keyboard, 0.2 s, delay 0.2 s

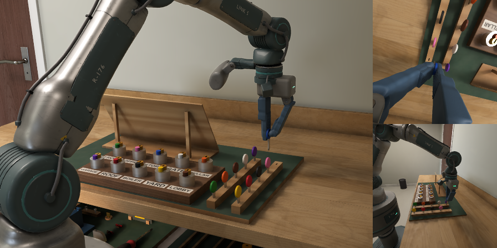R 186 390 1128, 0 100 0, -87 0 50, 4. Camera 498, -1 30 95, 100 5 0

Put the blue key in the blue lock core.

> a47 r1 s2 x4
